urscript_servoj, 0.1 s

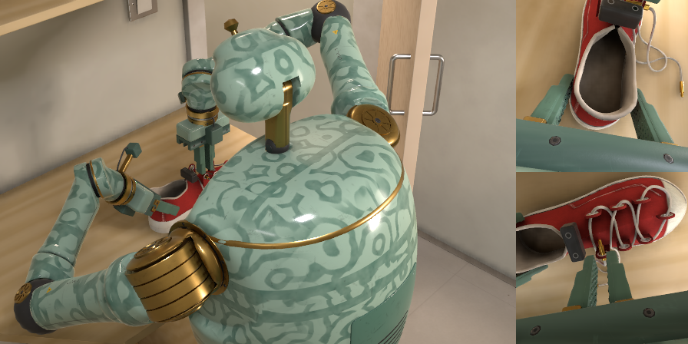R joints 124 42 -119 116 -101 85 47, 431 -185 116, 0 2 -100, -8 -100 -2, 13. L joints 61 18 -62 94 -120 75 -55, 464 -82 59, -4 -74 -67, -100 6 0, 63. Torso joints 327. Base. Camera -557 746 1041, 55 -61 -57, -75 -66 -1
servoj([2.1626, 0.7330, -2.0810, 2.0236, -1.7601, 1.4755, 0.8140]) # right
rq_move(226) # right
servoj([1.0732, 0.3095, -1.0772, 1.6355, -2.0971, 1.3130, -0.9579]) # left
rq_move(108) # left
set_torso([0.327])
set_base([0.000, 0.000, 0.0000])

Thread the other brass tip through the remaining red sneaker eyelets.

servoj([2.1419, 0.7167, -2.0841, 1.9694, -1.7581, 1.4695, 0.7806]) # right
servoj([1.0728, 0.3101, -1.0766, 1.6370, -2.0968, 1.3124, -0.9584]) # left
rq_move(131) # left
set_base([0.000, 0.000, -0.0002])
